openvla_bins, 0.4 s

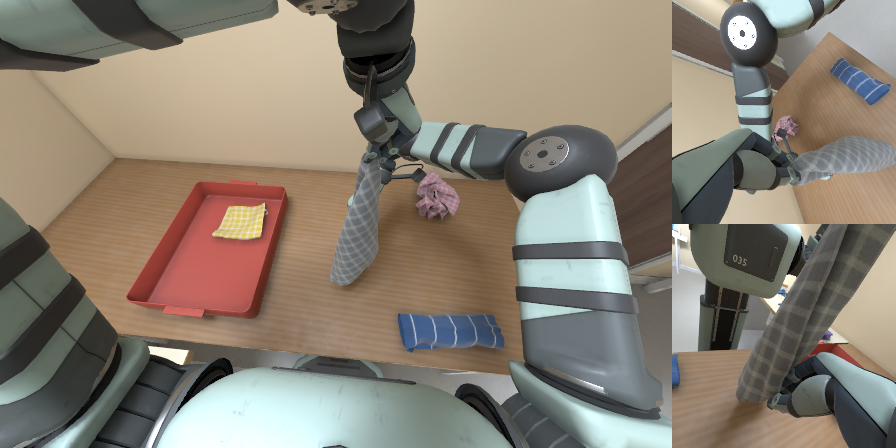R 76 10 550, 17 83 54, -86 39 -34, 0, tips 12 33 106, 21 41 105, 6 41 106, -8 34 55. L 54 -100 330, -32 40 86, -91 12 -40, 0, tips 13 -35 106, 20 -44 106, 6 -39 106, -8 -36 47. Base. Head 5 55. Camera 637, 0 -57 -82

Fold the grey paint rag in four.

128 128 128 128 128 128 0 130 144 121 125 122 125 126 121 123 128 128 127 128 128 128 128 128 128 2 128 128 128 128 128 128 128 128 128 128 128 128 128 128 128 128 128
